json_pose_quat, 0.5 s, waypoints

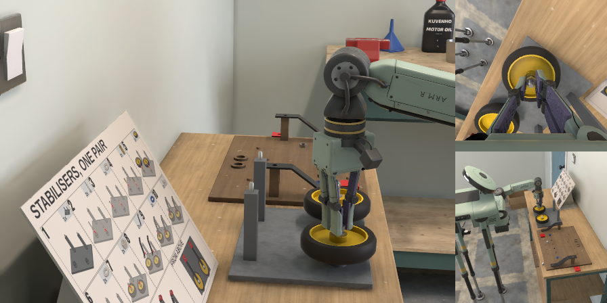R 619 298 91, 0 0 -100, 89 46 0, 16. Base. Camera 785 1391 551, 2 -95 -30, -100 -2 0
{"arm": {"position": [0.619, 0.298, 0.091], "rotation": [0.000, 0.522, 0.853, -0.003], "gripper": 0.016}, "base": [0.000, 0.000, 0.000]}

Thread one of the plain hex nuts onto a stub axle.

{"arm": {"position": [0.619, 0.298, 0.090], "rotation": [0.000, 0.897, 0.443, -0.002], "gripper": 0.008}}
